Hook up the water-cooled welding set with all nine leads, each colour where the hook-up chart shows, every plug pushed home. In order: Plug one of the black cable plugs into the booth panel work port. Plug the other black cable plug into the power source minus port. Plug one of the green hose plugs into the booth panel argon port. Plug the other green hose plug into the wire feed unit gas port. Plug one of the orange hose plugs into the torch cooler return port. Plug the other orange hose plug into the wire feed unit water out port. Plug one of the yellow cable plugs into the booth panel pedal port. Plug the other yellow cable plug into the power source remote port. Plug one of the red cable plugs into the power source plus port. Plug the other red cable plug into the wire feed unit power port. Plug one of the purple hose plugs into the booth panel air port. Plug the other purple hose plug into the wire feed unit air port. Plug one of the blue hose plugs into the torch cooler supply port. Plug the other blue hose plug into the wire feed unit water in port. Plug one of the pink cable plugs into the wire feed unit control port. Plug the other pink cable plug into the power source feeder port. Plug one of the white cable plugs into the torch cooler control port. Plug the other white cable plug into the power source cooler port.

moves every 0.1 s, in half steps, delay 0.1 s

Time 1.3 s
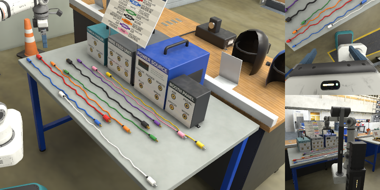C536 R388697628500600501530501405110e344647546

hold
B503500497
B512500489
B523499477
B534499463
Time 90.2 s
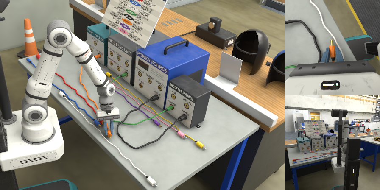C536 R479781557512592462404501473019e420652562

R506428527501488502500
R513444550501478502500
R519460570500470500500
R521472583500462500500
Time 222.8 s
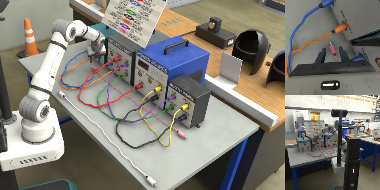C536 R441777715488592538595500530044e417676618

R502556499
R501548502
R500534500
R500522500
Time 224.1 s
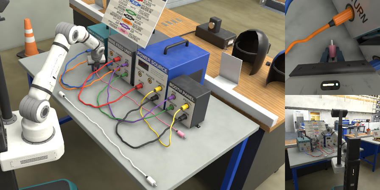C536 R441788715488591539596500529021e419681622

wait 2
R499494498
R501482498
R501458498
R503434495
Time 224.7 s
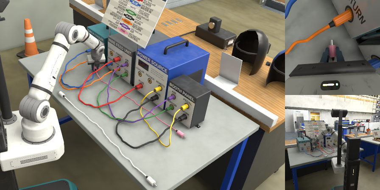C536 R441783715488591539596500529021e418679621

R499420496
R491416497
R468430505502498501500
R439452514506494500500
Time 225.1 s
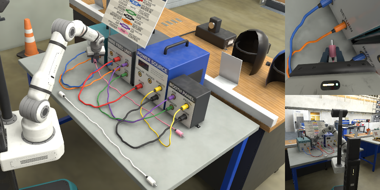C536 R437768715487591540595500530021e415672615

R410472521509492502500
R393484526509492503500
R387492528510492505500
R386494530510492505500
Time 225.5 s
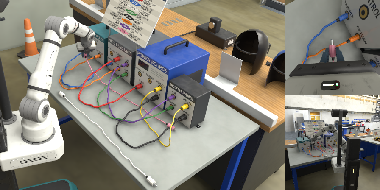C536 R416765721483588545594500535021e407669614

R386494532510490505500
R389496540512490505500
R394500551512490505500
R400504562512490505500
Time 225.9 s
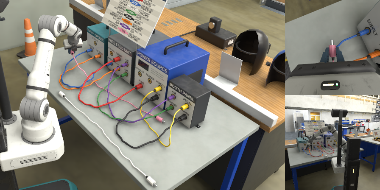C536 R396764728478584550591500541021e398671617

R404506569512490507500
R404508571512490507500
R404508571512488507500
R405506573512488507500
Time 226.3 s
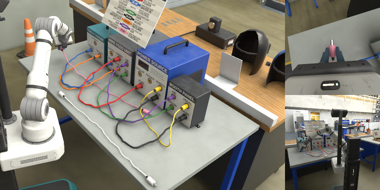C536 R376766742471579554588500548021e392678626

R412506568512490507500
R424504560512494505500
R458500540507504504500
R503496511502516501500
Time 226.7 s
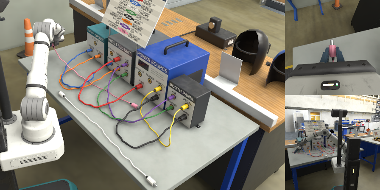C536 R362767754467574559587499549021e386687634

R549492483498526499500
R577488464495534497500
R591488454491538497500
R596490450491540497500
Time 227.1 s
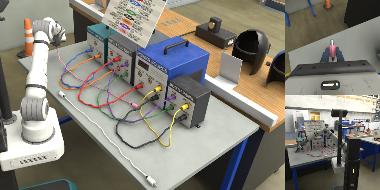C536 R375765748480576562595500531021e388680628

R596488450489540497500
R596488450489540497500
R596488450489540499500
R596490450489540499500
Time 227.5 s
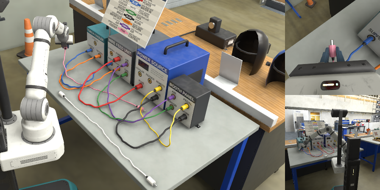C536 R393763738497580559600500504021e392673621

R596488450489540499500
R593488449489540499500
R593488447490540501500
R593486447490540501500
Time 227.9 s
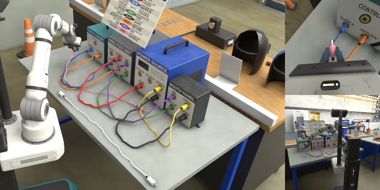C536 R415760727514585551596501473021e396668615

R593488447490538503500
R591486449492538502500
R591488448490538503500
R589486448490540503500
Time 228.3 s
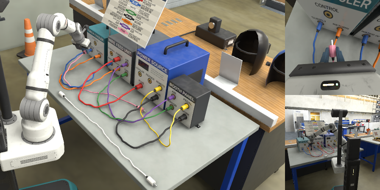C536 R431758717523588542587500451021e401665610

R589486448491540505500
R589488448493538506500
R583492456493534506500
R573498472495528504500
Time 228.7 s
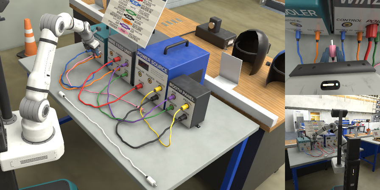C536 R449756707529591531571501430021e407665608

R555506490496518501500
R536510502498508501500
R518506505
R506502505
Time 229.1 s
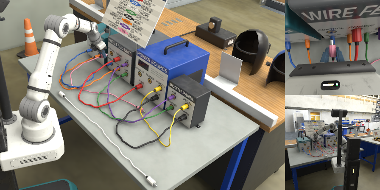C536 R457757706530592527565500424021e410667610

R501500502
hold
hold
R508498506
R516498512
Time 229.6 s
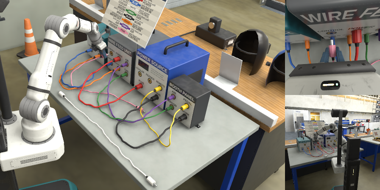C536 R458757707530591527565500424021e411667610

R519500515499500502500
R517500514
R515500514500500500500
R517498514
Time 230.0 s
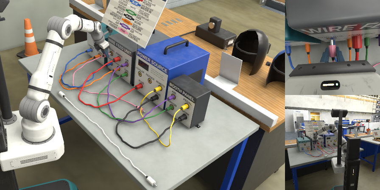C536 R462757710530592526565500424021e413670613

hold
hold
hold
hold
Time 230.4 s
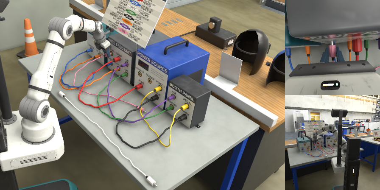C536 R463757711530592526565501424021e414671614

hold
hold
R512498513
R523498522
